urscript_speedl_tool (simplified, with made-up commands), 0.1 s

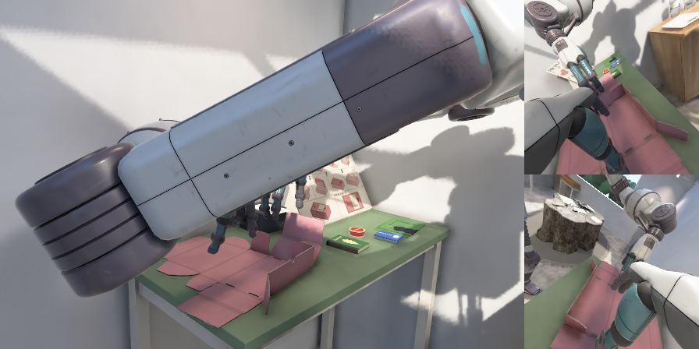R 74 304 1032, 1 100 0, -62 1 -78, 102, tips 22 -1 153, 30 119 155, 6 123 154. L -54 341 892, 0 100 1, -63 1 -78, 77, tips 22 9 153, 22 -123 155, 8 -55 93. Base. Camera 1267, 1 21 98, 100 -3 0

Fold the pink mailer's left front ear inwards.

right: speedl(in_tool([-0.024, 0.110, 0.085, 0.01, 0.00, -0.14]), a=5)
right: rq_move(63)
right: set_thumb([0.000, -0.029, 0.003])
right: set_index([0.000, 0.014, -0.001])
right: set_middle([0.000, -0.033, 0.000])
left: speedl(in_tool([0.069, 0.043, -0.018, 0.20, -0.01, -0.04]), a=5)
left: rq_move(119)
left: set_thumb([0.000, -0.029, 0.003])
left: set_index([0.000, 0.029, 0.000])
left: set_middle([0.000, 0.000, 0.000])
set_base([0.000, 0.000, 0.00])
